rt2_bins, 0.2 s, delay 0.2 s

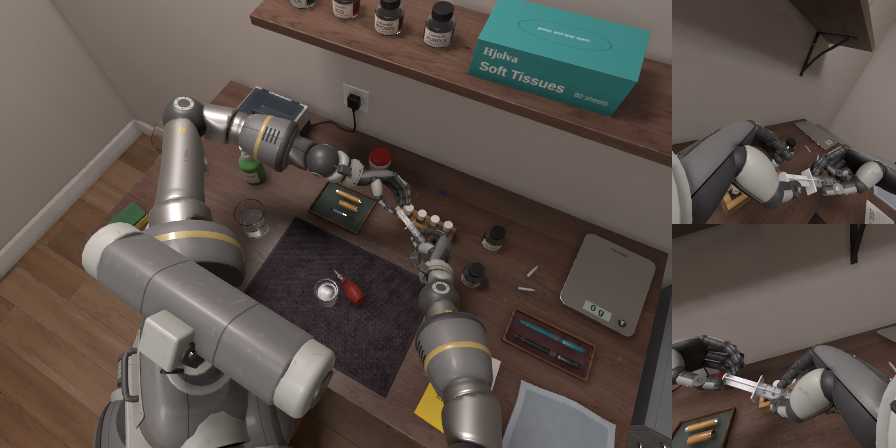R 677 196 161, -28 77 -57, 94 34 0, 5, tips 11 27 105, 13 52 105, 6 37 55, -8 35 49, -18 34 44. L 654 268 190, 29 -83 -48, -94 -33 0, 27, tips 12 -20 104, 18 -57 105, 4 -62 105, -10 -54 102, -23 -57 92. Camera 437 -154 985, 7 46 -88, 96 -26 -6

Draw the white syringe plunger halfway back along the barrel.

0 128 128 128 128 128 128 253 128 128 128 128 128 128 128 128 128 128 128 128 128 128 128 124 139 133 128 128 128 132 128 133 128 128 122 128 128 122 128 128 122 128 128 123 128
